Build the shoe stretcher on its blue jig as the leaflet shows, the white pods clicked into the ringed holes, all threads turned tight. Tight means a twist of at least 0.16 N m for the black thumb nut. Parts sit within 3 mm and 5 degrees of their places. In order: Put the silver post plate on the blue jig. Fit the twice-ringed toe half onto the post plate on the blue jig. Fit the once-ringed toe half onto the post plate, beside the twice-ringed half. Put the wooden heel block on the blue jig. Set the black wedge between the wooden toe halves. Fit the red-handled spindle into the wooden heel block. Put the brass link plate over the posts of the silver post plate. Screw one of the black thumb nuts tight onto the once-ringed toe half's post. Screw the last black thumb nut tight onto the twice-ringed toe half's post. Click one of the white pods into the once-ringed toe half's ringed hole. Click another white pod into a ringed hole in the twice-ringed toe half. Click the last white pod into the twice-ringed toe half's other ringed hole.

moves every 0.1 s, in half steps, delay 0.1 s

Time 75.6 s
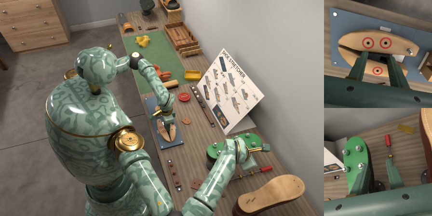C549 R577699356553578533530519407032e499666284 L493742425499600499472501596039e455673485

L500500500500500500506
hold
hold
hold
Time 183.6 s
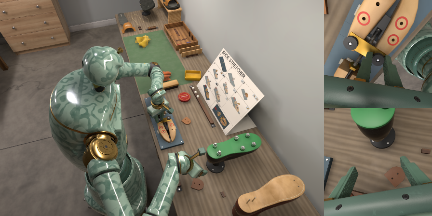C549 R527726361545582536562500422084e468683277 L483739435500600499420499440031e475704505

hold
L497498499500490500500
L497498499500450500500
L498498501499406498500
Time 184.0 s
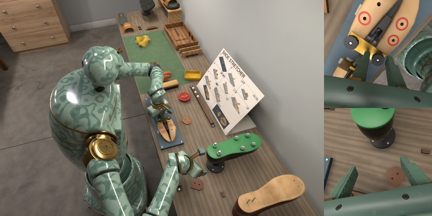C549 R527726361545582536562500422084e468683277 L483739435500600499425500434031e475704505

L501498502499386498500e510466511
L500498500498382501500
L500500500498382501500e508468507
L500500500498382501500
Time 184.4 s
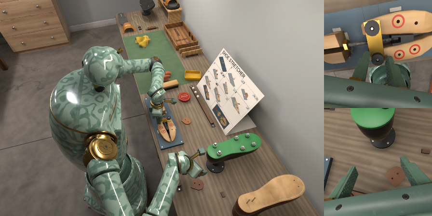C549 R527726361545582536562500422084e468683277 L483739435500600500501500400031e477696506

L498498501498382501500
L498498501499382498500e508468503
L498498501500382500500
L499498498498382501500
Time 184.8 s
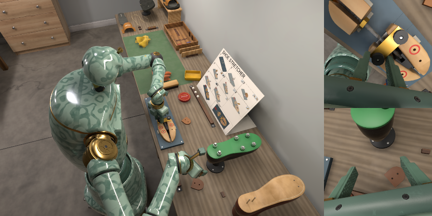C549 R527726361545582536562500422084e468683277 L483739435501600500578499438031e479689508

L500498500498382501500e505470502
L498500501500382500500
L498500501500382500500
L499498498497390499469e504474500
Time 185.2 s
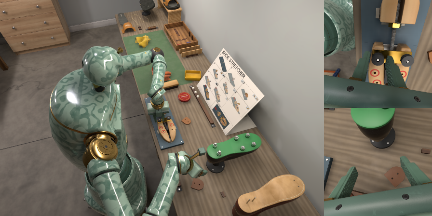C549 R527726361545582536562500422084e468683277 L483739435500600500594500533031e481680508

L499498498497432499500
L498498501500476500500
hold
hold
